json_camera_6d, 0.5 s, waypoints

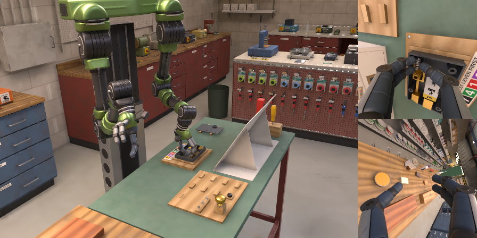R -176 93 1111, 6 70 -72, -40 -64 -66, 60, tips 0 -39 145, 12 38 146, -12 38 146. L 58 185 1759, 32 93 19, -80 16 57, 8, tips 0 13 145, 12 -12 147, -12 -12 147. Base. Camera 1760, -3 -93 -38
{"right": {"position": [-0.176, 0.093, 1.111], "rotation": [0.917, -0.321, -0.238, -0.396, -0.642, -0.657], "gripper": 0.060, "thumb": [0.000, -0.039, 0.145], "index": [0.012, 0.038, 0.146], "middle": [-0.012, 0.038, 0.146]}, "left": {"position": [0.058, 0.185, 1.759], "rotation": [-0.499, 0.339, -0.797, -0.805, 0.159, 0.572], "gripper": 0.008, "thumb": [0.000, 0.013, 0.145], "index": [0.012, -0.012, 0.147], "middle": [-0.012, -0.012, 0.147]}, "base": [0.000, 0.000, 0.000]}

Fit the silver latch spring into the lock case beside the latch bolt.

{"right": {"position": [-0.176, 0.093, 1.111], "rotation": [0.917, -0.320, -0.238, -0.395, -0.642, -0.657], "gripper": 0.061, "thumb": [0.000, -0.040, 0.145], "index": [0.012, 0.038, 0.146], "middle": [-0.012, 0.039, 0.147]}, "left": {"position": [0.056, 0.187, 1.756], "rotation": [-0.499, 0.339, -0.797, -0.805, 0.160, 0.572], "gripper": 0.000, "thumb": [0.000, 0.011, 0.145], "index": [0.012, -0.011, 0.146], "middle": [-0.012, -0.011, 0.146]}, "base": [0.000, 0.000, 0.000]}
